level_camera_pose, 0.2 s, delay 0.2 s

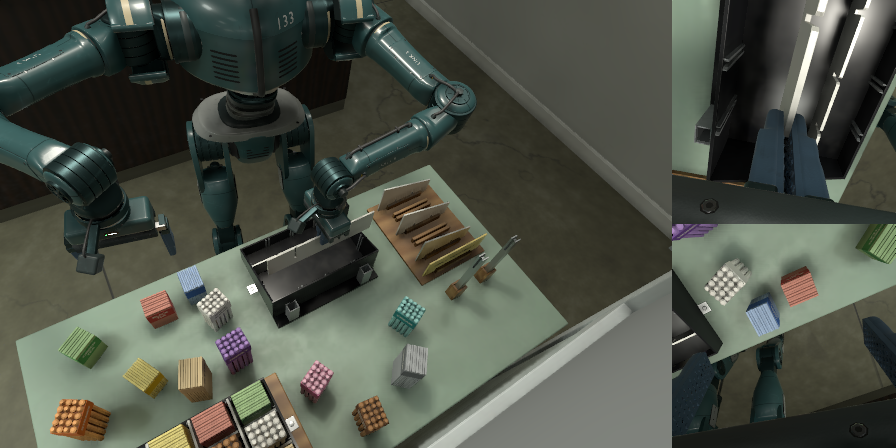R -270 633 328, 0 100 0, -95 0 -32, 110. L 54 795 480, 0 100 0, -52 0 86, 3. Base. Camera 957, 9 83 54, 99 -10 0
R432658332500600500405500468110 L514699370500600500448500586003 B500500500

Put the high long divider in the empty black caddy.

L510701368500600499448501586000
